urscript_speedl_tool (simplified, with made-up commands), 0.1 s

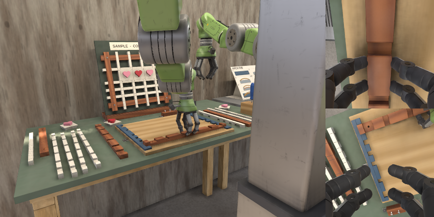R 212 105 1075, 0 100 0, -97 0 -23, 23, tips 18 -20 146, 18 19 147, -18 19 147, -18 -19 147. L 103 332 910, 3 100 -7, -49 8 87, 26, tips 18 20 146, 18 -22 146, -18 -22 146, -18 20 145. Base. Camera 1210, -1 24 97, 100 3 0

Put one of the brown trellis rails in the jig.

right: speedl(in_tool([0.000, 0.000, 0.000, 0.00, 0.00, 0.00]), a=5)
right: rq_move(209)
right: set_thumb([0.000, 0.000, 0.000])
right: set_index([0.000, 0.000, 0.000])
right: set_middle([0.000, 0.000, 0.000])
right: set_ring([0.000, 0.000, 0.000])
left: speedl(in_tool([0.001, -0.012, 0.014, -0.16, 0.03, -0.01]), a=5)
left: rq_move(233)
left: set_thumb([0.000, 0.000, 0.000])
left: set_index([0.000, 0.000, 0.000])
left: set_middle([0.000, 0.000, 0.000])
left: set_ring([0.000, 0.000, 0.000])
set_base([0.000, 0.000, 0.00])
